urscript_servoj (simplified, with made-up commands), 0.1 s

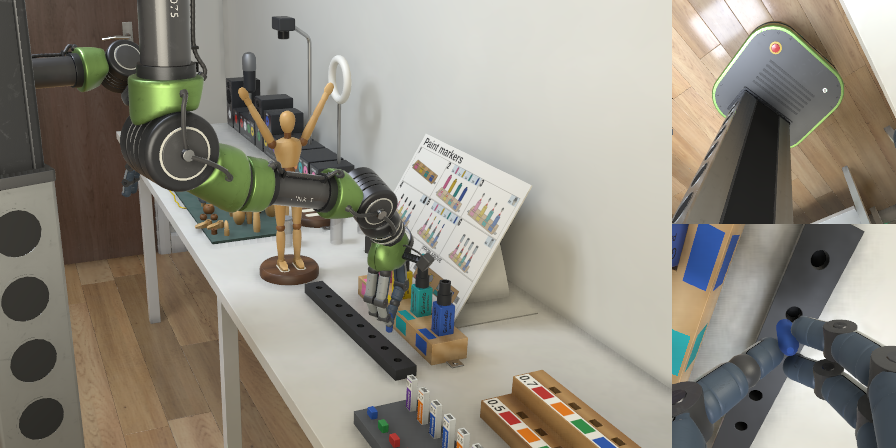R joints 4 -9 84 19 -38 149, 442 -226 83, 0 -1 -100, -97 -26 1, 1, tips 0 -9 146, 12 13 148, -12 6 146. L joints -2 -43 132 34 -67 119, 235 160 243, 0 0 -100, 57 -82 0, 126, tips 0 75 145, 12 -74 147, -12 -74 147. Torso joints 828. Base. Camera -415 -1144 697, 59 73 -34, 78 -63 1
right: servoj([0.0718, -0.1658, 1.4676, 0.3353, -0.6634, 2.6082])
right: rq_move(252)
right: set_thumb([0.000, -0.009, 0.146])
right: set_index([0.012, 0.013, 0.148])
right: set_middle([-0.012, 0.006, 0.146])
left: servoj([-0.0277, -0.7451, 2.3031, 0.5937, -1.1699, 2.0797])
left: rq_move(0)
left: set_thumb([0.000, 0.075, 0.145])
left: set_index([0.012, -0.074, 0.147])
left: set_middle([-0.012, -0.074, 0.147])
set_torso([0.828])
set_base([0.000, 0.000, 0.0000])

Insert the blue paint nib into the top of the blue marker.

right: servoj([0.1007, -0.1266, 1.6040, 0.3176, -0.8709, 2.5805])
right: rq_move(255)
right: set_thumb([0.000, -0.004, 0.144])
right: set_index([0.012, 0.008, 0.146])
set_base([0.000, 0.000, -0.0002])
